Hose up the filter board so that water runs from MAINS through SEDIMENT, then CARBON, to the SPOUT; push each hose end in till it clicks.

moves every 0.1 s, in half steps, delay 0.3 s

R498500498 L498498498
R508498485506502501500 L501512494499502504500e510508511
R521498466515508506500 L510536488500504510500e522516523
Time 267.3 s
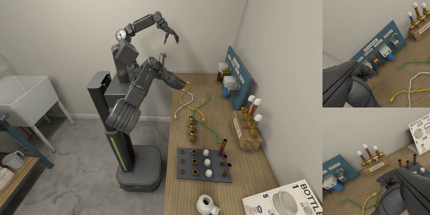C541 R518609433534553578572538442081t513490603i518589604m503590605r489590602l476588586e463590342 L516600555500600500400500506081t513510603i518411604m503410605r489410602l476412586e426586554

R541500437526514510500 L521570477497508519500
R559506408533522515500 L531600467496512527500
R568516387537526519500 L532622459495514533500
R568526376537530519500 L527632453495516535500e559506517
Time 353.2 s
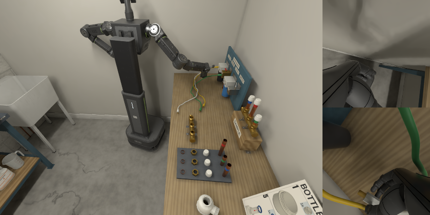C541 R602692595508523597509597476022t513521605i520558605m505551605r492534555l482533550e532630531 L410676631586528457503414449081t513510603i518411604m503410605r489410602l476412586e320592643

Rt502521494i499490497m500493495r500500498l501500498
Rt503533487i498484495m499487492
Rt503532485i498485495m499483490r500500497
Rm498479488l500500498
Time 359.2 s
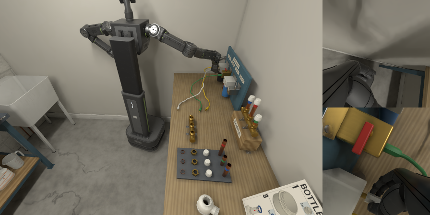C541 R630680586538553575486584448012t511526604i520550604m506550605r491536547l482535543e551611540 L409676631586528457503414449081t513510603i518411604m503410605r489410602l476412586e320592643

R502500502500502498500t507529487i498489496
R502500502499504496500
R503500504499506494500
R503500504499508494500
R503502504499506494500
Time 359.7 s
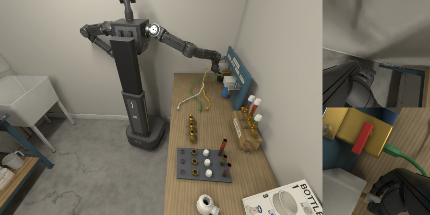C541 R630680586539553575486584448012t512526604i520550604m506550605r491536547l482535543e551611539 L409676631586528457503414449081t513510603i518411604m503410605r489410602l476412586e320592643

hold
hold
hold
R504500501500502500500
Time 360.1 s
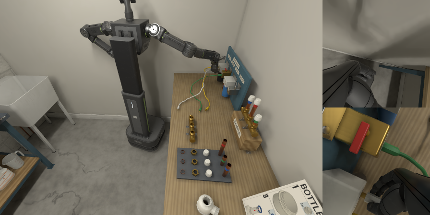C541 R630680586543552574487584448012t512526604i519550604m506549605r491536547l482535543e551610538 L409676631586528457503414449081t513510603i518411604m503410605r489410602l476412586e320592643

Rt507530486i498489495
hold
hold
hold
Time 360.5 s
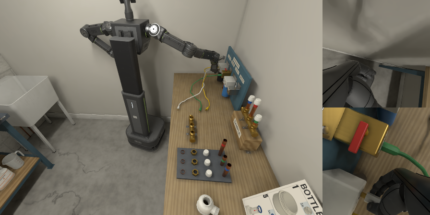C541 R630680587544552573487584448012t512526604i519550604m506549605r491536547l482535543e551610538 L409676631586528457503414449081t513510603i518411604m503410605r489410602l476412586e320592643

R506502499
R508502499
R510502499
R512502500
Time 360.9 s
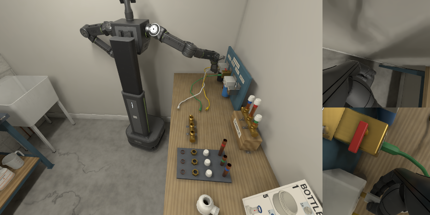C541 R630680587544552573487584448012t513526604i519550604m506549605r491536547l482535543e551610538 L409676631586528457503414449081t513510603i518411604m503410605r489410602l476412586e320592643

hold
R512502500
hold
R512500500
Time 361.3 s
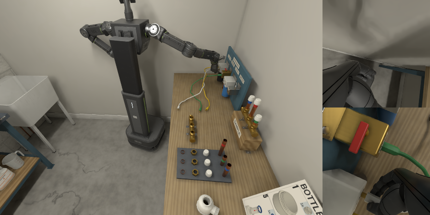C541 R630680587544552573487584448012t512526604i519550604m506549605r491536547l482535543e551611538 L409676631586528457502414449081t513510603i518411604m503410605r489410602l476412586e320592643

hold
R506500499
hold
hold
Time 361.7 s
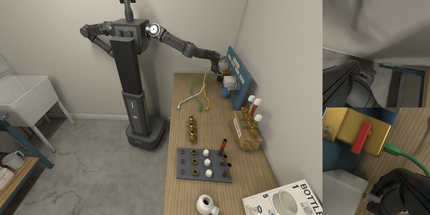C541 R631680587544552573487584448012t512526604i519550604m506549605r491536547l482535543e551611539 L409676631586528457503414449081t513510603i518411604m503410605r489410602l476412586e320592643

R502502500t505522492i500492497m498484492
Rt502507498i500498499m499495498
R502500502t500499500i500501500m499500500
R503500506i499502500m499501500
R500502512501494506500t500499500i499502500m500502500
R495504519503488510500m500500499
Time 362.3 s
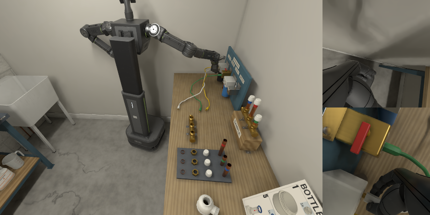C541 R631680586544552573487584448014t513524604i519550604m507550605r491536547l482535543e551611539 L409676631586528457503414449081t513510603i518411604m503410605r489410602l476412586e320592643

R491504522504482514500t500498500i500502500m499502500
R489504524504482514500
R492502517502486512500m500504500r500499502l500500501
Ri501501501m500504500r500498503l500499503
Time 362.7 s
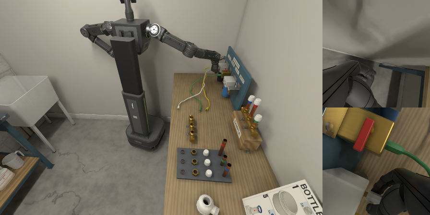C541 R631681589539553575486584448016t512523604i518553604m506551605r491536547l482535543e552612541 L410676631586528457503414449081t513510603i518411604m503410605r489410602l476412586e320592643

R497500505r500498506l501498505
R496500501500500500500t501502500i501502501m499497500r500498508l501498506
Rt501504500i501497500m500495500r500499506
Ri500497500m500495500r500500503
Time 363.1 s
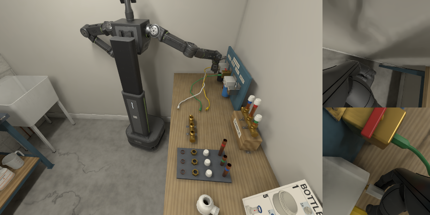C541 R630682591530554578485584448021t512522604i519555604m506555605r491535549l481534545e553613544 L410676631586528457503414449081t513510603i518411604m503410605r489410602l476412586e320592643

Rt500503500i500496500m500495500
Rt500503500i500496500m500495500
Rm500495500
Rt500503500i500498500m500495500
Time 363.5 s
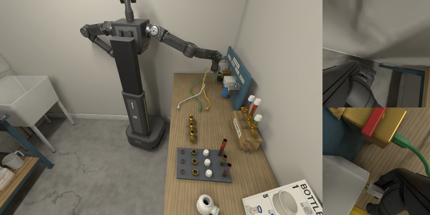C541 R629682591531554578485584448014t513525604i520553605m506551605r491533555l482532550e553613544 L410676631586528457503414449081t513510603i518411604m503410605r489410602l476412586e320592643

Rt500503500i500501500m500495500
Rm500495500
Rt500503501m500495500
Rt500503501m500499500
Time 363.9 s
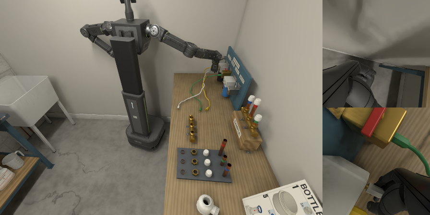C541 R630682591531554578485584448007t513528604i520551605m505545605r491533555l482532550e553613544 L410676631586528457503414449081t513510603i518411604m503410605r489410602l476412586e320592643

Rt500504500
Rt500506500
Rt499506500
Rt499505500
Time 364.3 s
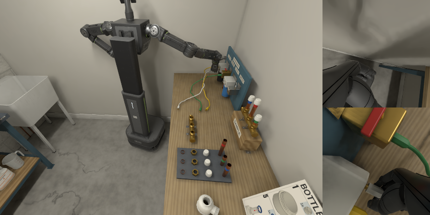C541 R629682591531554578485584448003t513532605i520552605m506542606r491533555l482532550e553613544 L410676631586528457503414449081t513510603i518411604m503410605r489410602l476412586e320592643

Rt500505499m500497499
Rt501515493i499493498m499491495r500500499
Rt503527485i498487495m498485491r500500497l500500498
Rl501500498
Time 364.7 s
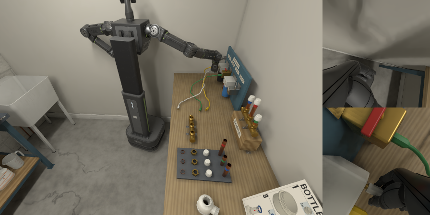C541 R629682591531554578485584448000t513536605i520552605m506544606r491534555l482532550e553613544 L410676631586528457503414449081t513510603i518411604m503410605r489410602l476412586e320592643

R500498500500504500500t503529481i497486494m497483489
R504498499500510502500t504532478i497485493m498484489r500500498l501501498
R508498501501512504500t505534474i497483492m498483488r500500498
R514498498501510504500t506537469i496481490m497481486l500500498
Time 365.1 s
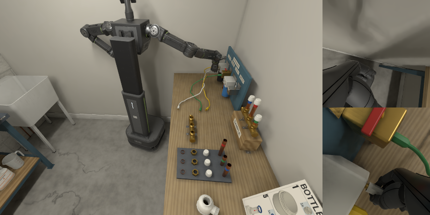C541 R629682592531554578485584448000t514542603i520548604m505538603r491534553l483533548e553613544 L410676632586528457503414449081t513510603i518411604m503410605r489410602l476412586e320592643

R520498497500508502500t507538468i496480490m497481486r500500498l500500498
R523500494i498479489r500500498
R527502492i496480490l500500498
R529502490r500500498
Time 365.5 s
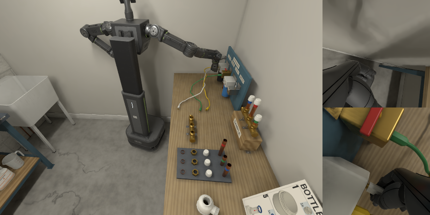C541 R630681592534555576481584449000t514543602i519548604m505536602r492534552l482533546e554613546 L409676632586528457503414449081t513510603i518411604m503410605r489410602l476412586e320592643

R529502490m498484488l500501498
Rr500500498
hold
hold
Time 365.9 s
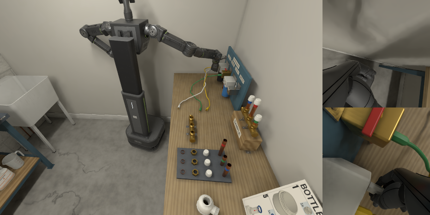C541 R632681592535555576480584449000t514543602i520547604m504535601r492535551l482533544e554614550 L408676632586528457502414449081t513510603i518411604m503410605r489410602l476412586e320592643

Rr500500498l500501500
hold
hold
R513502492t507535471i496482491m499486491r500500499
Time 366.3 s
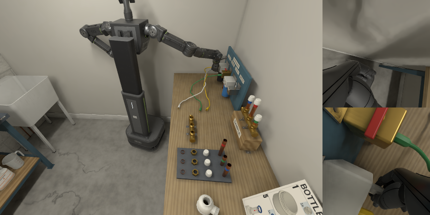C541 R632682592535555576480584449000t513544602i520547604m504535600r492537550l482535543e554614550 L408676632586528457502414449081t513510603i518411604m503410605r489410602l476412586e320592643

R507502493t504520486i497491496m500497497r500499500l500500501
R501502494t500492500i500506500m501516503r500498503l501498503
R493500495t500474503i501514502m501527505r500497504l500498504
Rt500471503i501515501m500528506r500497504
R493498497t499475502i500510501m501518503r500498504l500500502
Rt499491500i500503500m501505500
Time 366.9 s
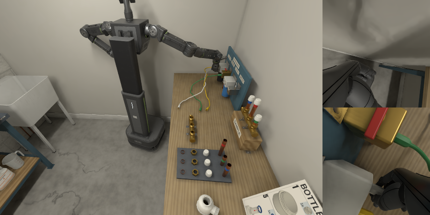C541 R632682592536555576480584449000t514541601i519550604m504539600r492536552l482534545e554613547 L409676632586528457503414449081t513510603i518411604m503410605r489410602l476412586e320592643

Rt500499500m501500500r500500503l500500501
Rr500501502l500500501
Rl500500502
Rt500501500
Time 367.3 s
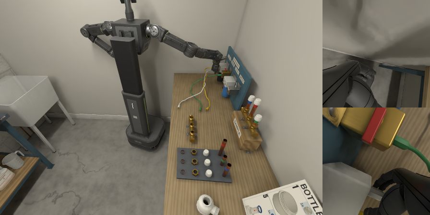C541 R632682591535555576480584449036t513514604i520562605m505563605r492533556l482533548e554613546 L410676631586528457503414449081t513510603i518411604m503410605r489410602l476412586e320592643

hold
R497496496r499501500
R496492488
R492482475
R486468460
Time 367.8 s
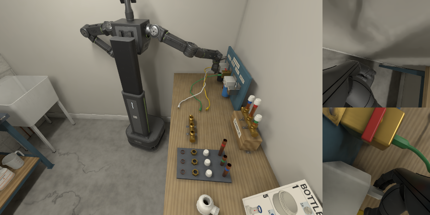C541 R631682591535555576480584449034t513516604i520562605m506562605r492533556l482533550e554613546 L410676631586528457503414449081t513510603i518411604m503410605r489410602l476412586e320592643

R477448453r501500499
R469428456
R454422479503494491500
R436430506506488475500e429518416
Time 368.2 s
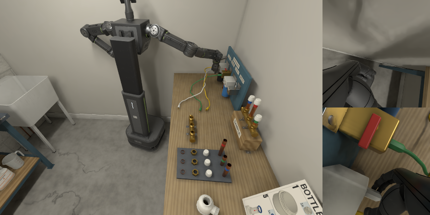C541 R630679587535555576480584449033t513516604i520562605m506562605r491534556l482533550e552610540 L410676632586528457503414449081t513510603i518411604m503410605r489410602l476412586e320592643

R425432525510484458500e403556418
R427422527512484446500e384586430
R438414519512488446500e388592454
R453418509511494452500e407578473
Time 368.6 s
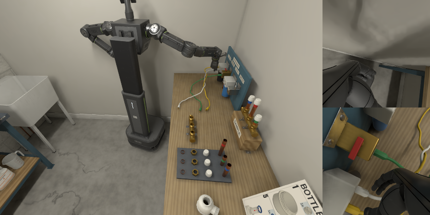C541 R623668584536551578487585450033t513516604i520562605m506562605r492534556l482533550e543610527 L410676631586528457503414449081t513510603i518411604m503410605r489410602l476412586e320592643

R470440504507498467500
R484466502
hold
hold
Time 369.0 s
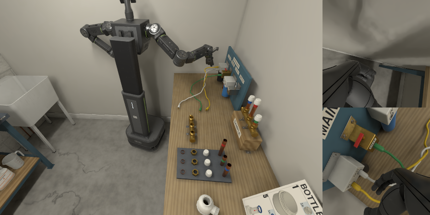C541 R613654587543536583515588455033t513516604i520562605m506562605r492534556l482533550e527622520 L410676631586528457503414449081t513510603i518411604m503410605r489410602l476412586e320592643

hold
hold
hold
L504498499504502497500
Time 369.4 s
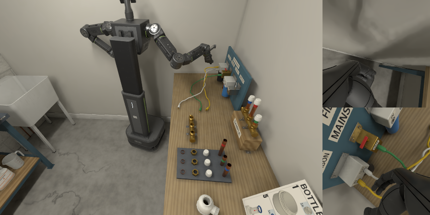C541 R612652587545532583519588456033t513516604i520562605m506562605r492534556l482533550e526623520 L410676631586528457503414449081t513510603i518411604m503410605r489410602l476412586e320592643

L514494500511506490500
L529490502523512480500
L543484504538520468500
L555480504555526461500
L561478503573532459500
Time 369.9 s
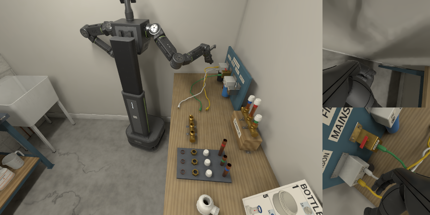C541 R612652587545532583519588456033t513516604i520562605m506562605r492534556l482533550e526623520 L411675631586527457500416446081t513510603i518411604m503410605r489410602l476412586e319594641

L561482503587532461500
L555490506600532467500
L548502507608530476500
L538518509612526489500e553594330
